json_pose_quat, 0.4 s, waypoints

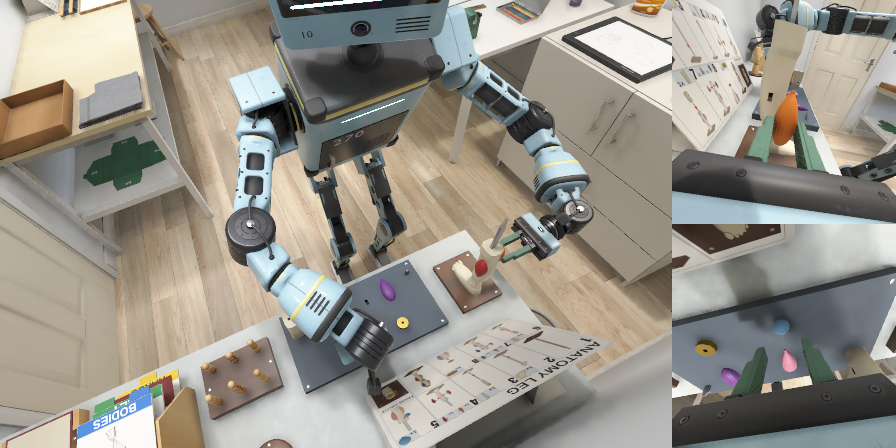R 576 -252 57, -33 0 -94, 1 -100 0, 46. L 542 166 99, -1 -99 -10, -100 1 1, 27. Base. Camera 816 -316 907, -56 14 -82, 39 91 -11
{"right": {"position": [0.576, -0.252, 0.057], "rotation": [0.002, 0.986, 0.002, -0.167], "gripper": 0.046}, "left": {"position": [0.542, 0.166, 0.099], "rotation": [0.478, 0.523, -0.526, 0.471], "gripper": 0.027}, "base": [0.000, 0.000, 0.000]}

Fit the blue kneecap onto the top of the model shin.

{"right": {"position": [0.575, -0.252, 0.041], "rotation": [-0.001, 0.987, 0.006, -0.164]}, "left": {"position": [0.551, 0.159, 0.104], "rotation": [0.477, 0.524, -0.526, 0.470], "gripper": 0.000}}
